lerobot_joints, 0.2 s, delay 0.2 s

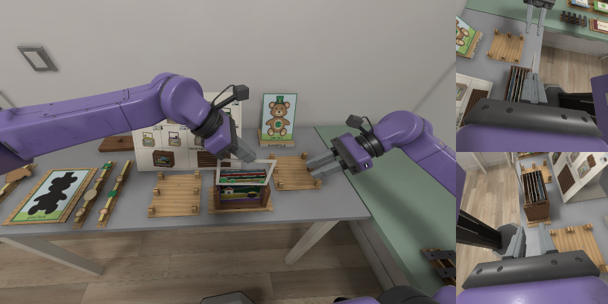R joints 136 99 57 116 106 96 -92, 401 -300 180, 9 77 -63, 99 -11 0, 28. L joints 120 26 83 102 119 61 -44, 409 -107 257, -7 -67 -74, -99 10 0, 1. Torso joints 693. Base. Camera 130 -13 561, 70 -11 -71, -15 -99 0
{"right_j1.pos": 135.5, "right_j2.pos": 99.1, "right_j3.pos": 57.2, "right_j4.pos": 116.0, "right_j5.pos": 105.5, "right_j6.pos": 96.4, "right_j7.pos": -92.4, "right_grip.pos": 30, "left_j1.pos": 119.8, "left_j2.pos": 26.2, "left_j3.pos": 83.1, "left_j4.pos": 101.9, "left_j5.pos": 119.3, "left_j6.pos": 61.0, "left_j7.pos": -44.2, "left_grip.pos": 1, "t1.pos": 693.1, "forward.pos": 0.0, "left.pos": 0.0, "turn_left.pos": 0.0}

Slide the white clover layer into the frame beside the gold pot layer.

{"right_j1.pos": 135.5, "right_j2.pos": 99.2, "right_j3.pos": 57.2, "right_j4.pos": 116.0, "right_j5.pos": 105.5, "right_j6.pos": 96.4, "right_j7.pos": -92.4, "right_grip.pos": 30, "left_j1.pos": 118.1, "left_j2.pos": 26.7, "left_j3.pos": 82.4, "left_j4.pos": 103.5, "left_j5.pos": 118.6, "left_j6.pos": 58.3, "left_j7.pos": -43.5, "left_grip.pos": 0, "t1.pos": 693.1, "forward.pos": -0.2, "left.pos": 0.0, "turn_left.pos": 0.0}
